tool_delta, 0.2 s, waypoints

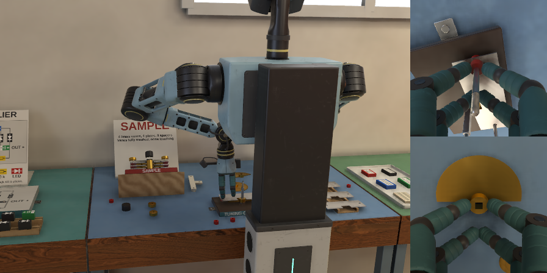R 273 647 1888, -8 100 1, -11 0 -99, 16, tips 19 -16 131, 19 17 131, -19 7 128, -19 -6 128. L 92 619 1521, 9 100 -1, 6 0 100, 10, tips 18 11 130, 19 -15 131, -19 -6 129, -19 6 129. Base. Camera 666, 0 26 96, 100 -2 0

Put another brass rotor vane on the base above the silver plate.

R500500500500500500485t500515494i500478491m500488494r500512494 L500500500500500500490t500496499i500507498m500504499r500496499 B500500500
